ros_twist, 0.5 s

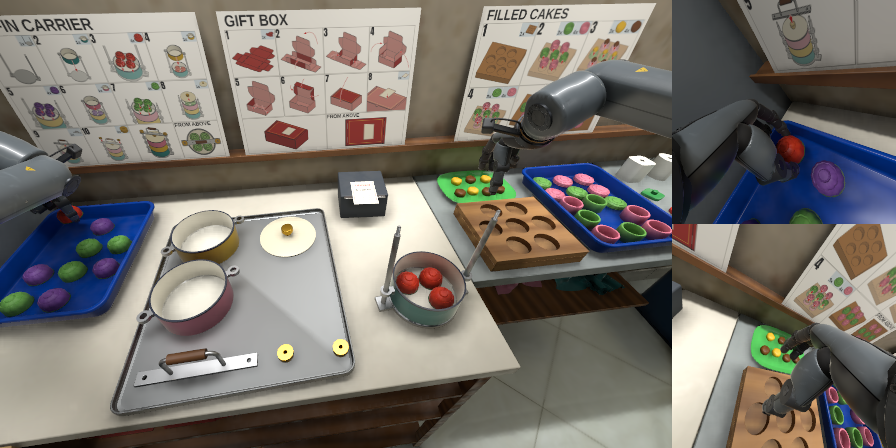R 624 -418 150, 0 0 -100, 94 -35 0, 76, tips 17 0 124, 28 93 125, 6 93 124, -13 40 67. L 718 565 64, 7 -5 -100, -55 -83 0, 24, tips 16 -18 124, 26 -74 125, 6 -44 70, -13 -40 62. Base. Head -7 43. Camera 132 -10 511, 72 -9 -69, -12 -99 0

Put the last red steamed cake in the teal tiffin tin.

right_twist: {linear: {x: 0.000, y: 0.000, z: 0.000}, angular: {x: 0.00, y: 0.00, z: 0.00}}
right_gripper: {position: 0.076}
right_thumb: {thumb_x: 0.000, thumb_y: 0.000, thumb_z: 0.000}
right_index: {index_x: 0.000, index_y: 0.000, index_z: 0.000}
right_middle: {middle_x: 0.000, middle_y: 0.000, middle_z: 0.000}
right_ring: {ring_x: 0.000, ring_y: 0.000, ring_z: 0.000}
left_twist: {linear: {x: -0.050, y: -0.182, z: 0.083}, angular: {x: -0.02, y: -0.02, z: -0.71}}
left_gripper: {position: 0.009}
left_thumb: {thumb_x: 0.000, thumb_y: 0.000, thumb_z: 0.000}
left_index: {index_x: 0.000, index_y: 0.000, index_z: 0.000}
left_middle: {middle_x: 0.000, middle_y: 0.000, middle_z: -0.003}
left_ring: {ring_x: 0.000, ring_y: -0.001, ring_z: -0.002}
cmd_vel: {linear: {x: 0.000, y: 0.000}, angular: {z: 0.000}}
head: {pan: 0.00, tilt: 0.00}
